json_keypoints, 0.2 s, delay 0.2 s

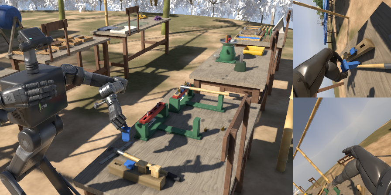R 387 -307 585, 30 96 -1, 92 -28 28, 96, tips 15 -12 123, 21 106 124, 4 106 125, -13 107 122, -28 104 102. L 461 99 205, 59 18 -79, -29 96 0, 20, tips 15 -22 124, 15 -69 125, 6 -45 62, -10 -42 56, -22 -42 51. Base. Camera 1130 -986 945, -40 82 -41, 90 43 -2
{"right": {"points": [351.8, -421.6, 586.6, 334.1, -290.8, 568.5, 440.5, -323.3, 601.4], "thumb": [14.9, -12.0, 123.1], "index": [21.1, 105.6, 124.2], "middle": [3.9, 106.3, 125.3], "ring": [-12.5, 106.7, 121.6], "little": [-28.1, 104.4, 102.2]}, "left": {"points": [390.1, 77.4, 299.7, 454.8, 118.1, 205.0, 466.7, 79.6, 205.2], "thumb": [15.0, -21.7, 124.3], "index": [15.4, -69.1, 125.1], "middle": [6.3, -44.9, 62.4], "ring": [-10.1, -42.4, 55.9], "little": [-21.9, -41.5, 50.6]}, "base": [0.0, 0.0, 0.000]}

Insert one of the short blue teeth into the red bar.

{"right": {"points": [351.8, -422.1, 586.4, 334.2, -291.3, 568.3, 440.6, -323.8, 601.2]}, "left": {"points": [395.2, 144.0, 315.1, 448.9, 196.8, 220.9, 463.3, 176.1, 220.8], "thumb": [16.1, -38.7, 121.1], "index": [17.5, -52.8, 121.1], "middle": [6.3, -45.1, 62.2], "ring": [-10.5, -42.9, 55.8], "little": [-21.3, -40.8, 51.0]}}
